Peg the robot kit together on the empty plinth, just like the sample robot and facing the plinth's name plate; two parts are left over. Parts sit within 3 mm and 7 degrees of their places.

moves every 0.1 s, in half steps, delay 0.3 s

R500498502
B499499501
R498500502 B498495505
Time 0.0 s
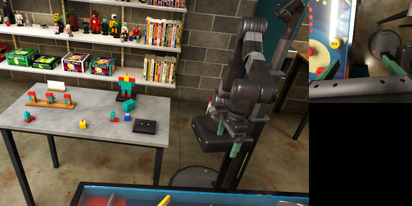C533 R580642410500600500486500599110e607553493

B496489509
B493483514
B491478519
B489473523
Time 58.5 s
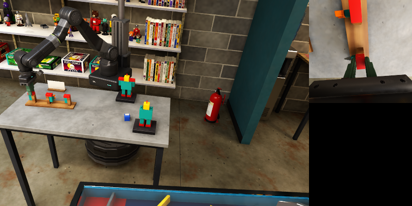C533 R324692556500600500499500400022e381583610

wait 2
R502484502
R500464502
R500444502
R504434499
R535434492
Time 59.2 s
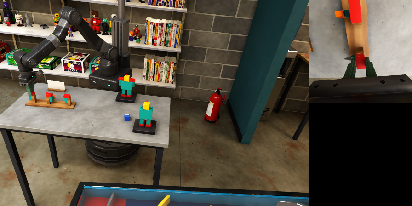C533 R324690556500600500499500400022e382582611

R570442483
R598452478
R611462474
R615470473
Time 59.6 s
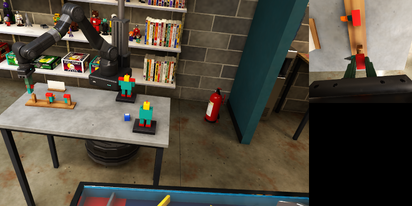C533 R329677554500600500498500400022e388575615

R617476473500502498500
R617478473
R615478473500502500500
R615480473
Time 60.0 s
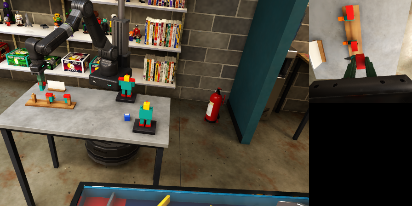C533 R350670549499600500499500400022e399570617

R617480473500502498500
R617482473
R617482473500502498500
R615482473
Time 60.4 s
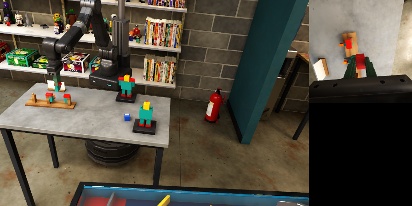C533 R376665543499600500497500400022e411566619

R615484473
R615484473500502500500
R617486473
R617486473500502498500
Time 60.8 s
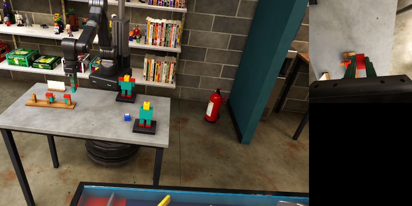C533 R402661537500600500495500400022e422565619

R615486473
R613486473500502498500
R615486471
R615488473500502500500
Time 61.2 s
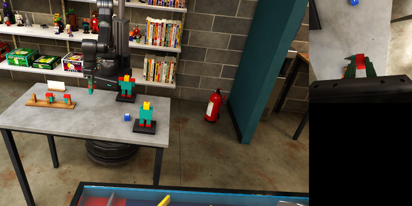C533 R428658530500600500494500400022e433567617

R615490473
R615490473500502498500
R613490473
R609492476
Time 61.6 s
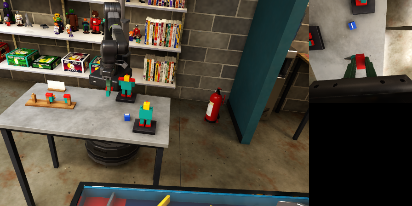C533 R458656523499600500492500400022e447574611

R602496477
R584504481
R565510486
R535518494
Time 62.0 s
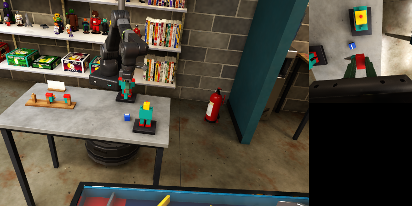C533 R480654517500600501492501400022e456581606

R510522500
R498514502
hold
R498498502
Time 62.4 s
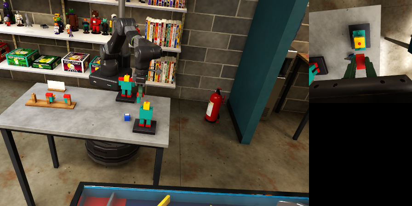C533 R495657514500600501492501400022e465589601

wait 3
R496498503
R495498505
R495496505
hold
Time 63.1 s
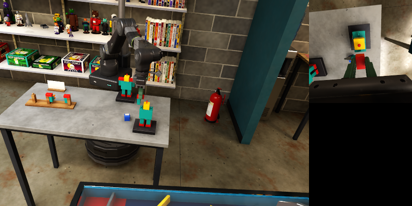C533 R495659514500600500492500400022e465589601

R498498502
hold
R498504502
R498516502498502500500
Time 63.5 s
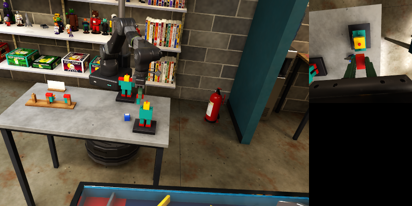C533 R494659514500600500492500400022e464589601

R498528502
R501534504
R501534504
R501532504
R500526502
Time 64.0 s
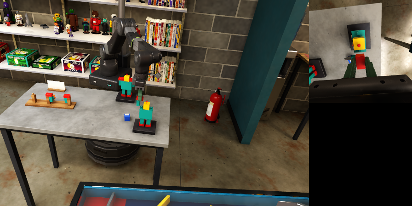C533 R494663514500600500491500400022e465589601

R500520502
R500516502
R498514502
R498512502
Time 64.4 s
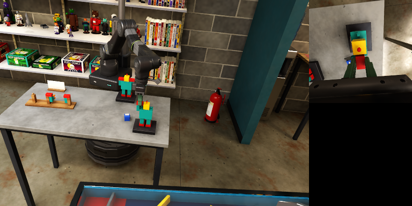C533 R495671514500600500491500400022e466591600

R498510502
R498508502
hold
hold
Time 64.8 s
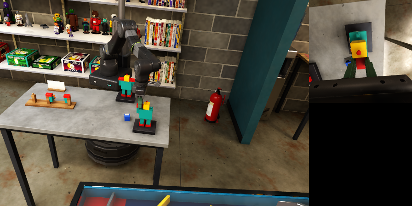C533 R495674514500600500491500400022e466592599

R498498502
hold
hold
hold
R498498502500500500520
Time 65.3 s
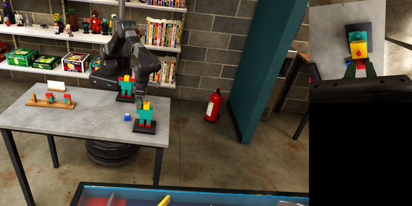C533 R495674514500600500491500400022e466592599

hold
hold
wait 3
R498494502
R499482504
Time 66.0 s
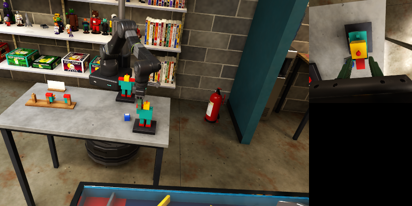C533 R495675514500600500491500400042e466592599

R493470505500500500506
R472464511
R444464518
R418470527
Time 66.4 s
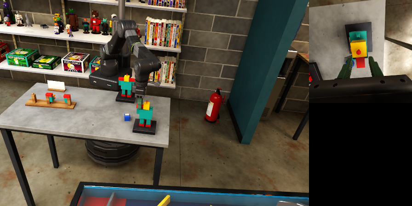C533 R495672514500600500491500400042e466592599

R399480535
R387486537
R383492538
R381496538
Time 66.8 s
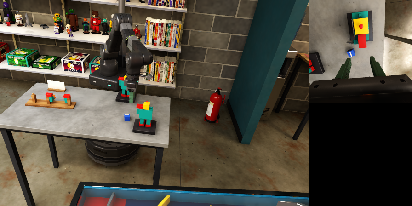C533 R480666518500600500491500400048e459584604

R381500538500498500500
R381502538
R381504538
R381506538
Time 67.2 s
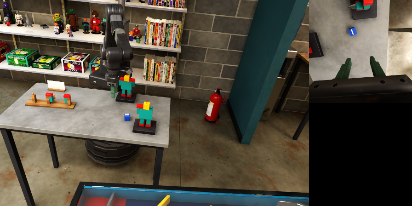C533 R454665526501600500491500400048e445573611

R381508538
R381510538
R381512538
R381512538
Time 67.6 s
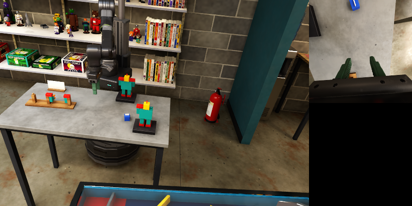C533 R428666534501600500492500400048e434567616

R383514538
R383516538500500502500
R383516538
R383518538
